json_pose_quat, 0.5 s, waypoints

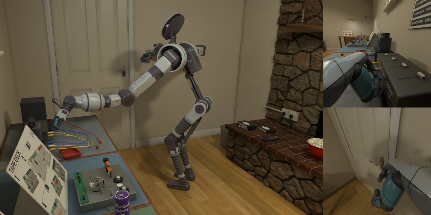R 605 -399 1114, 14 56 -82, 96 -26 -1, 14, tips 24 35 133, 26 83 135, 9 55 93. L 598 1012 814, 24 58 -78, 77 -60 -22, 0, tips 24 -43 133, 27 -69 136, 9 -56 79. Base. Camera -671 2229 1446, 36 -89 -28, -93 -38 1
{"right": {"position": [0.605, -0.399, 1.114], "rotation": [0.188, -0.759, -0.578, -0.235], "gripper": 0.014, "thumb": [0.024, 0.035, 0.133], "index": [0.026, 0.083, 0.135], "middle": [0.009, 0.055, 0.093]}, "left": {"position": [0.598, 1.012, 0.814], "rotation": [0.231, -0.862, -0.383, -0.239], "gripper": 0.000, "thumb": [0.024, -0.043, 0.133], "index": [0.027, -0.069, 0.136], "middle": [0.009, -0.056, 0.079]}, "base": [0.000, 0.000, 0.000]}

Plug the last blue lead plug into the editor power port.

{"right": {"position": [0.605, -0.399, 1.113], "rotation": [0.188, -0.759, -0.577, -0.236]}, "left": {"position": [0.603, 1.017, 0.815], "rotation": [0.233, -0.859, -0.390, -0.237], "thumb": [0.028, -0.063, 0.122], "index": [0.032, -0.049, 0.123], "middle": [0.009, -0.056, 0.080]}}
